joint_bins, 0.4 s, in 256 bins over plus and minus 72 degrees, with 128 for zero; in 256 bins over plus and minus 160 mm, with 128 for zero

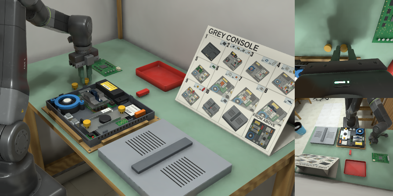R joints -31 34 84 0 62 -58, 516 196 23, 0 0 -100, 100 -3 0, 23. Torso joints 300. Base. Camera -286 -892 734, 63 58 -52, 68 -73 0

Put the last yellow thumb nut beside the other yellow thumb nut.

128 129 128 128 127 128 89 128 128 128 128
